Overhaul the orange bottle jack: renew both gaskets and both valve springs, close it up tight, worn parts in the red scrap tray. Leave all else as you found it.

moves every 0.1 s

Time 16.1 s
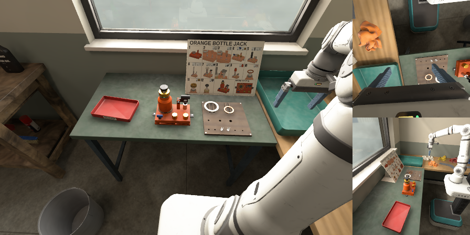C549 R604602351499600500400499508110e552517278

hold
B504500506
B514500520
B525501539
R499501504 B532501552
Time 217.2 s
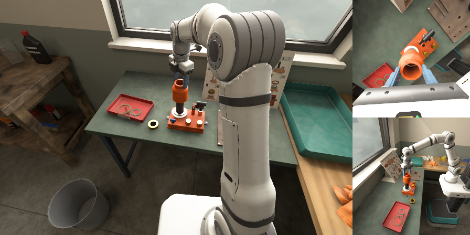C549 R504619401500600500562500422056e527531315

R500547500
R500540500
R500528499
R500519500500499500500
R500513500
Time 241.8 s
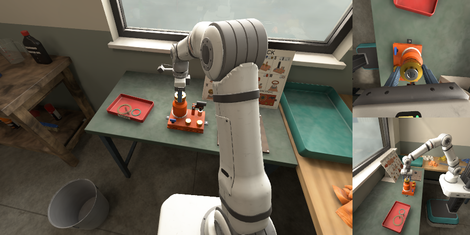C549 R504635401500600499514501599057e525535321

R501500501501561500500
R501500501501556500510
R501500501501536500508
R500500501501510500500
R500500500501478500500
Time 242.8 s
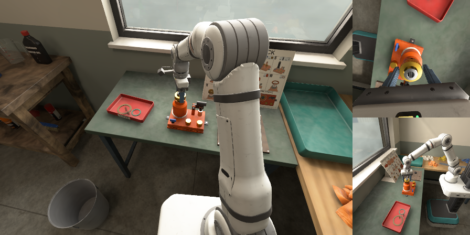C549 R504636401500600500469500595065e525535320

R500499500500440500500
R500500500500440499500
R500500499500440499500
R500500499499439500500
R500500500499439500500
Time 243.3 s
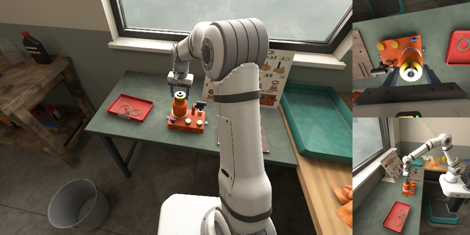C549 R504636401500600500401500513065e525535320

R501500500500440500500
R500500500500440499500
R500499500500440499500
R500500500500440500500
R500500500500440500500
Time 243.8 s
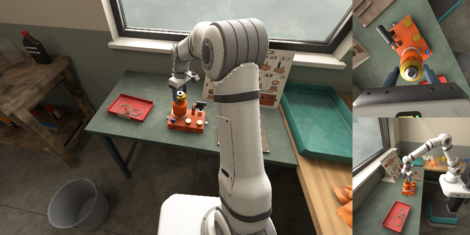C549 R504636401500600500444500417065e525535320

R500500500500440500500
R500500500500439500500
R500500500500439499500
R500499499500440499500
R500499499500440500500
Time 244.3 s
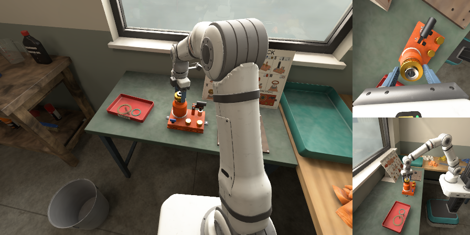C549 R504636401500600500550500413065e525535320

R501500500500444500480
R500500500500464500500
R499500500500490500500
R500500500500522500500
R500500500500547500500
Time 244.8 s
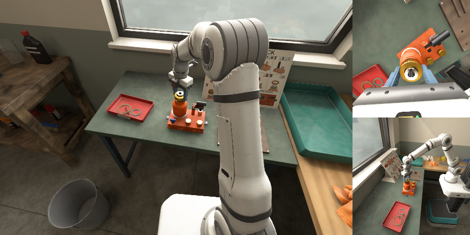C549 R504636401500600500566500425056e525535320

R500500500500558500500
R500500501500560500500
R500500501501561500500
R500500501501561500500
R500500501501560500500
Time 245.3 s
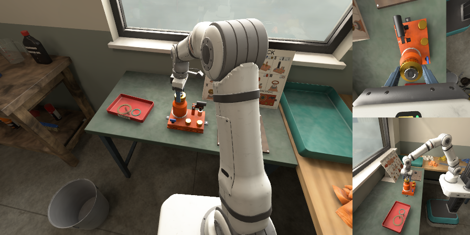C549 R504636401500600499461500408056e525535321

R500500501501560500500
R500500501501560500500
R500500501501560500500
R500500501501561500500
R500500501501561500500
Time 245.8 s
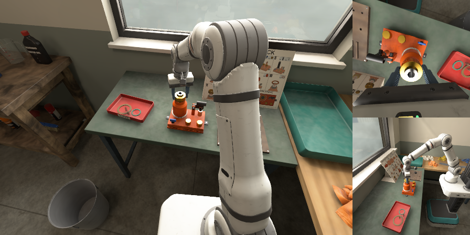C549 R504636401500600499400500494056e525535321

R500500501501560500500
R500500501501560500500
R500500501501560500500
R500500501501560500500
R500500501501561500500
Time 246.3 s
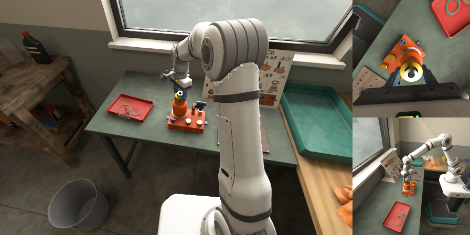C549 R504636401500600499450500587056e525535321

R500500501501561500500
R500500501501560500500
R500500501501560500500
R500500501501560500500
R500500501501556500510
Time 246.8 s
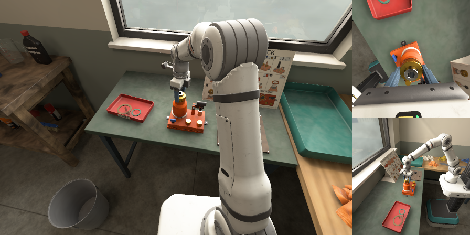C549 R504636401500600499546501589056e525535321

R500500501501536500509
R500500501501515500500
hold
R500499499
hold
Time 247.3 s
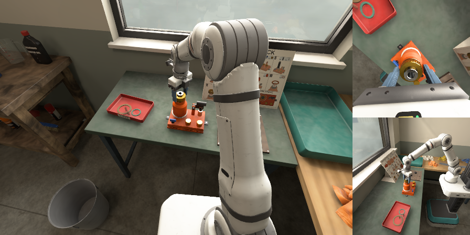C549 R504636401500600500573500569065e525535320

hold
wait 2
R500500500500475500500
R500500500500450500500
R500500500500441500500
R501500500500440499500
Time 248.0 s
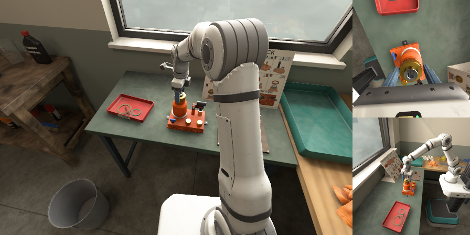C549 R504636401500600500524500597065e525535320

R501500500500440499500
R500500499500440500500
R500500499499440500500
R500499500500439500500
R500499500500439500500
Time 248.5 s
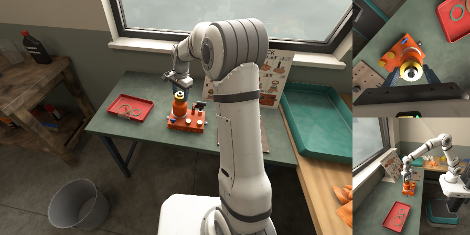C549 R504636401500600500431500572065e525535320

R500500500500440499500
R500500500500440499500
R500500500500440499500
R500499500500440500500
R500499500499440500500
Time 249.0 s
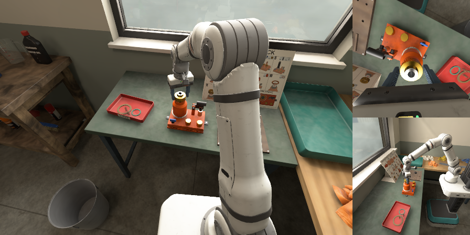C549 R504636401500600500409500459065e525535320

R500500500500440499500
R500501500500439499500
R500500499500439500500
R500500500500440500500
R500499500500440500500
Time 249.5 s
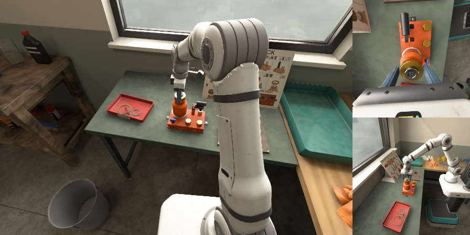C549 R504636401500600500496500400065e525535320

R500499500500440499500
R500500500500440499500
R500500500500444500479
R500500500500464500500
R500500499500490500500
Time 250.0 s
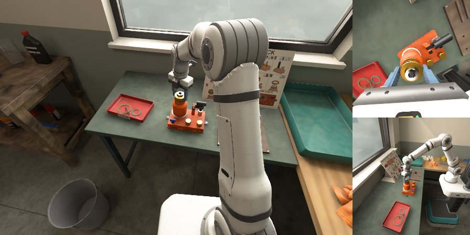C549 R504636401500600500580500440056e525535320

R499500500500521500500
R499500500500546500500
R499500500500559500500
R499500500500562501500
R499500500501562501500
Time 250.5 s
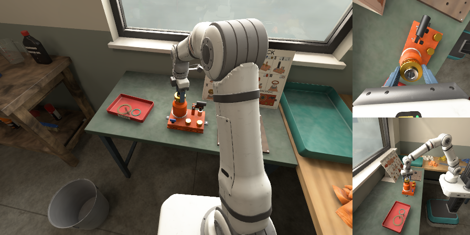C549 R504636401500600500517500401056e525535321

R499500501501561500500
R499500501501561500500
R499500501501561501500
R499500501501561501500
R499500501501561500500
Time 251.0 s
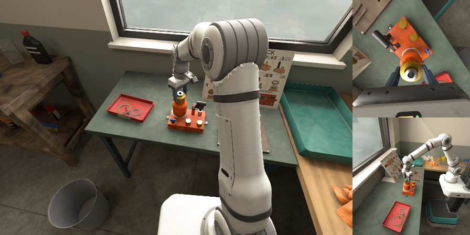C549 R504636401500600499419500441056e525535321

R499500502501562500500
R500500502501562500500
R500500502501561500500
R500500502501561500500
R500500502501561500500
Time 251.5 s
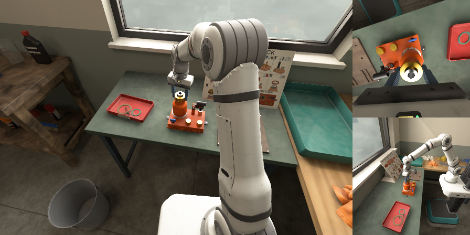C549 R504636401500600499407500536056e525535321

R500500502501561500500
R501500501501561500500
R501500501501561500500
R501500501501562500500
R501500501501562500500
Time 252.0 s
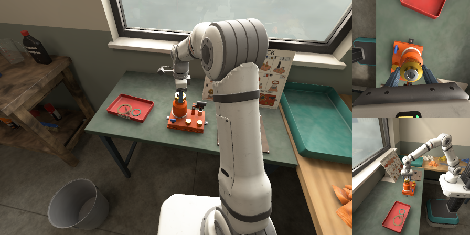C549 R504636401500600499503501600056e525535321

R501500501501561500500
R501500501501557500510
R501500500501536500509
R501500500501510500500
R500499500500478500500
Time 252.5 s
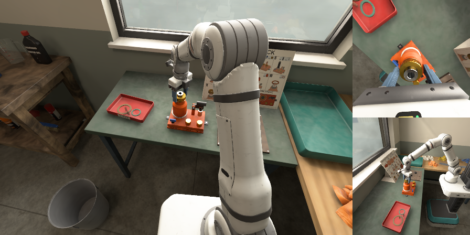C549 R504637401500600500571500570065e525535320

R499499500500453500500
R500500500500442500500
R500500500500440499500
R500500500500440499500
R500500500500440500500
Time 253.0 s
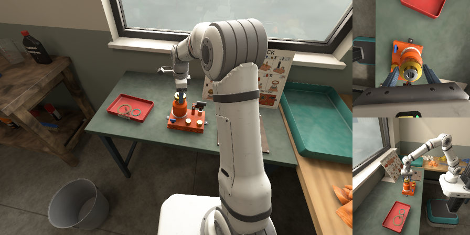C549 R504636401500600500479500598065e525535321

R500500499500440500500
R500499499500439500500
R500499500500439500500
R500500500500440499500
R500500500500440499500
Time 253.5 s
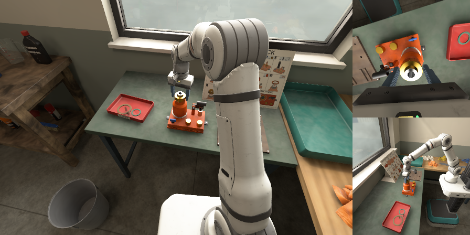C549 R504636401500600500403500525065e525535320

R500500500499440499500
R500500500499440500500
R500500500500440500500
R500500500500440500500
R500499500500439499500
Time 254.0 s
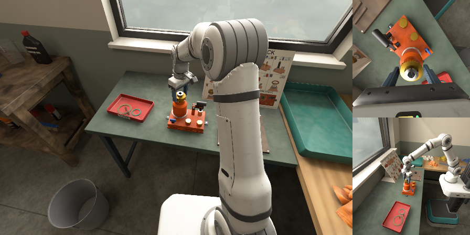C549 R504636401500600500435500424065e525535321

R500500500500439499500
R500500499500440500500
R500500499500440500500
R501499500500440500500
R500499500500440500500
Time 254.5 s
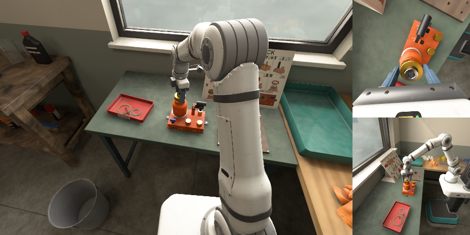C549 R504636401500600500540500408065e525535320

R500500500500444500480
R500500500500464499500
R500500500500485500500
R500500500500497500500
hold
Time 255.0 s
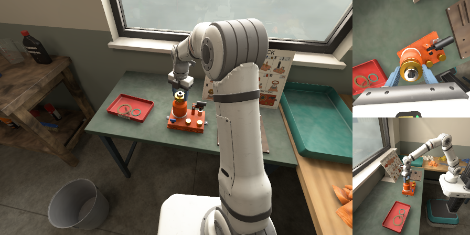C549 R504636401500600500582500443056e525535321

hold
hold
hold
R500500500500524500500
R500500500500549500500
R500500500500559500500
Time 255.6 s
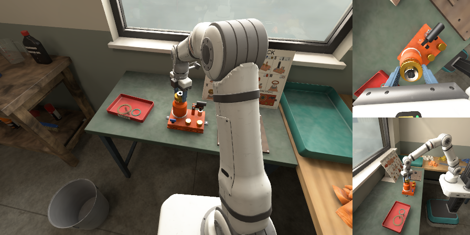C549 R504636401500600500557500418056e525535321

R500500500500559500500
R499500501501559500500
R499500501501559500500
R499500501501559501500
R499500501501559501500
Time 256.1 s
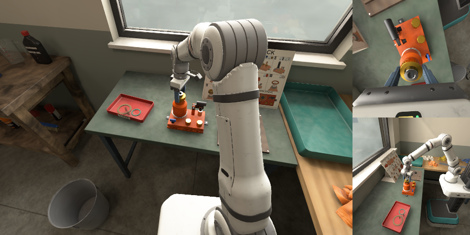C549 R504637401500600499444500417056e525535321

R499500501501559500500
R500500501501560500500
R500500501501560500500
R500500501501559500500
R500500501501559500500
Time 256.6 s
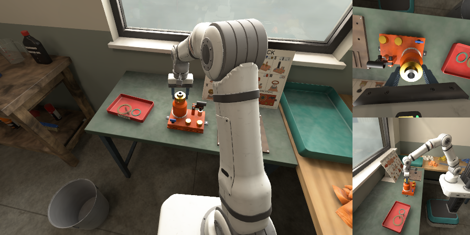C549 R504637401500600499401500511056e525535321

R500500501501559500500
R500500501501559500500
R500500501501559500500
R500500501500560500500
R500500501500560500500
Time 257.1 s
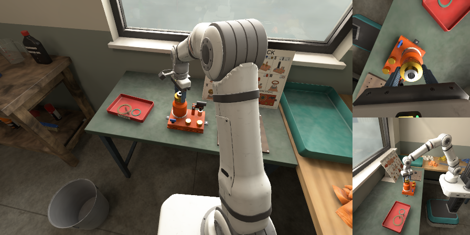C549 R504637401500600500455500589056e525535321

R500500501501559500500
R500500501501558500500
R500500501501552500500
R500500501501544500500
R501500501501534500500
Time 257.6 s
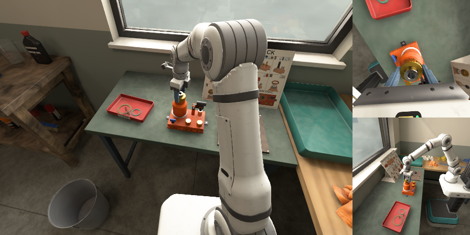C549 R504637401500600499552500586057e525535321

R500500501501527500500
R501500500501520500500
R500500500501513500500
hold
hold
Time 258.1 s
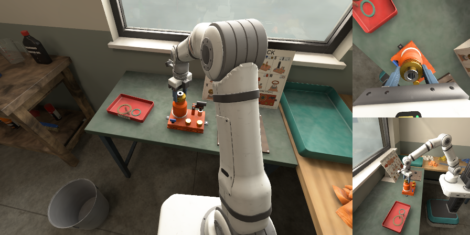C549 R504637401500600500571500570056e525535321

hold
R501500500500509500500
R501500500500515500500
R500499501501511500500
R500499501501507500500
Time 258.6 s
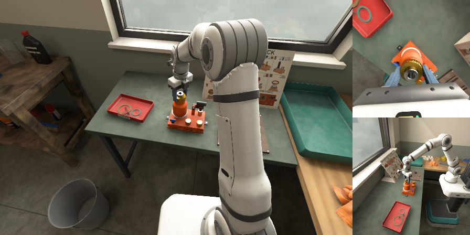C549 R504637401500600500579500562056e525535321

hold
hold
R500499500500504500510
R500499500500504500509
hold
hold
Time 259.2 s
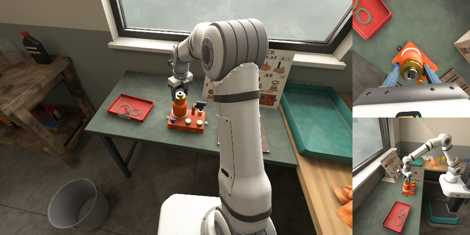C549 R504637401499600500580500560065e525535321

hold
hold
R500489500
R502477499
R510471496
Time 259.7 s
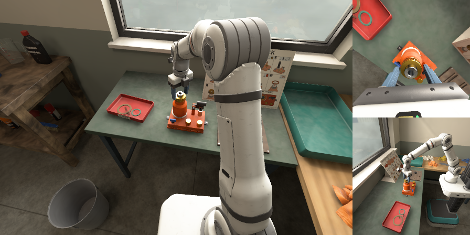C549 R504632401500600500581500559065e526534319

R520473493500500500493
R534484488
R546496484500498499500
R552505482500491499500
R553510482500482500500
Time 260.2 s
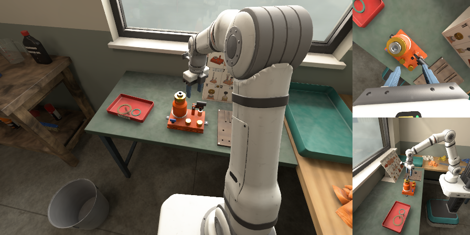C549 R524626394500600500578500563058e534527310

R552514482499470500500
R552515482499459499500
R551516483500453499500
R551516483500452499500
R552516482500452499500
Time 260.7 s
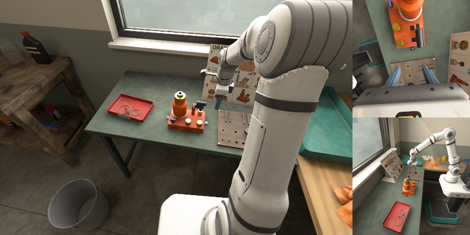C549 R551634385500600500516500599058e544525306

R551517482500454499500
R551518482500462500500
R550520483499472500500
R549522484499485499500
R547525484
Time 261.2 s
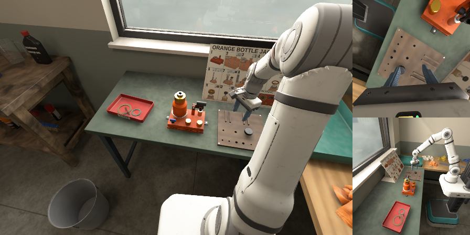C549 R578644376499600500458500591058e555527307

R541530486
R534534488
R521532493
R509525497
R502514499
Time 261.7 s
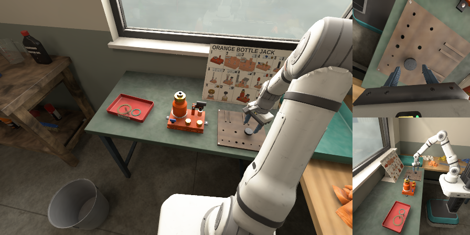C549 R593660371500600500458500591058e566533314

hold
hold
hold
hold
hold
hold
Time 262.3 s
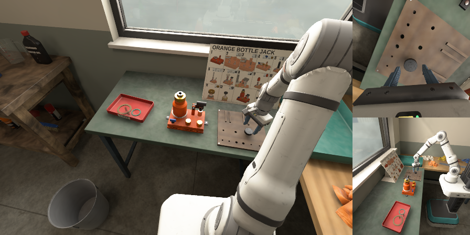C549 R593661371500600500458500591058e566534314

R500510499
R501519499
R501522499
R500518499500499500471
R500511499
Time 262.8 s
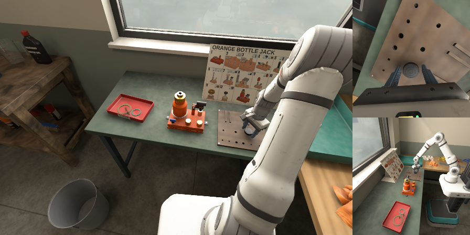C549 R594669370500600500457500590056e568537318

hold
R500500500
hold
hold
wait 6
R499488500
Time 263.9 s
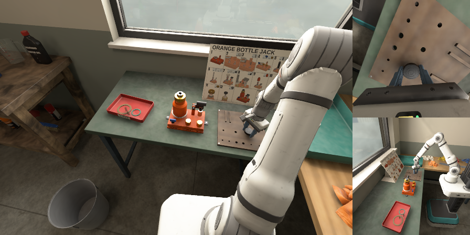C549 R594671370500600500457500590041e569538319

R498477500
R492465502
R484460505
R474459509
R465464512
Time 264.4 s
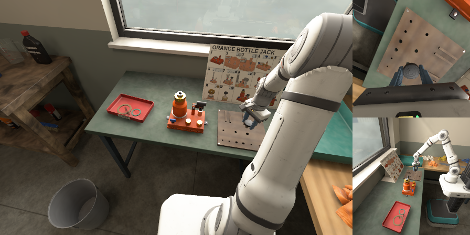C549 R589656372500600500457500590041e561530311

R460469514500495500500
R458472515500489500500
R456474515500481501500
R455476515500474501500
R455478516500471500500
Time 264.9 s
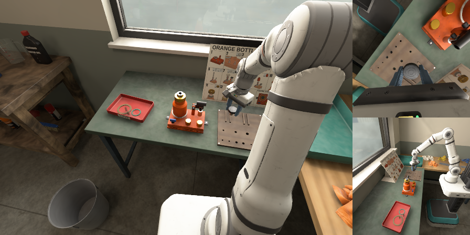C549 R564639380500600500435500576041e549526306

R454478516500470500500
R454478516500470500500
R455479516500470501500
R455479516500472501500
R454479516500476500500
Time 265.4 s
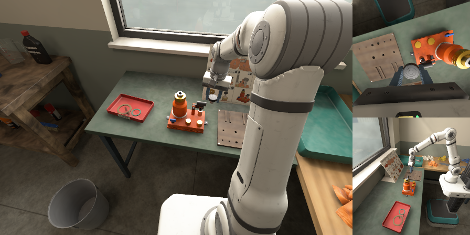C549 R542628388500600500406500535041e540525306

R453480515500485500500
R454480516500493500500
R454481516
R454483516
R458488514
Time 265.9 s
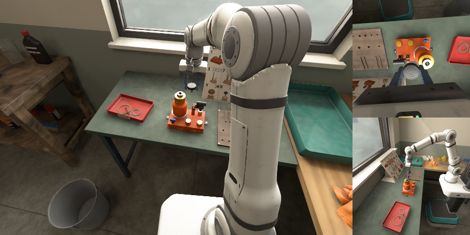C549 R515617397501600500401501516041e531528311

R466494512
R478503508
R489510504
R496508501
hold
